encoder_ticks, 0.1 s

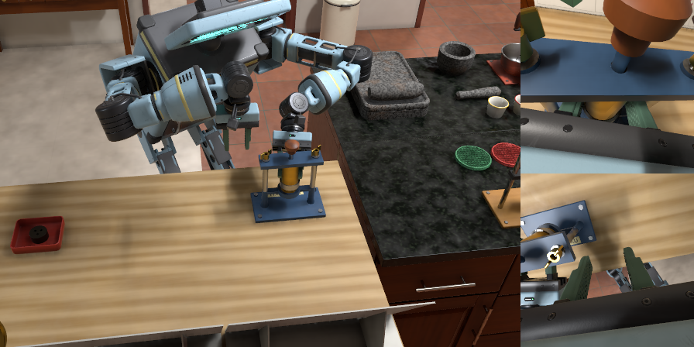R joints 146 31 -85 96 -68 105 -83, 485 -136 243, 0 -1 -100, -47 -88 1, 44. L joints 125 33 -93 117 -142 51 -115, 571 -13 138, 67 -56 -49, -64 -76 -1, 47. Torso joints 329. Base. Camera 1491 -806 1240, -59 44 -67, 59 81 2
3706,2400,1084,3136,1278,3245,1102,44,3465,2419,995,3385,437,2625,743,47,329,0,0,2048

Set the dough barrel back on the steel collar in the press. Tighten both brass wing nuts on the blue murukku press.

3706,2401,1084,3136,1278,3245,1102,44,3463,2419,995,3383,435,2624,743,66,329,0,0,2048
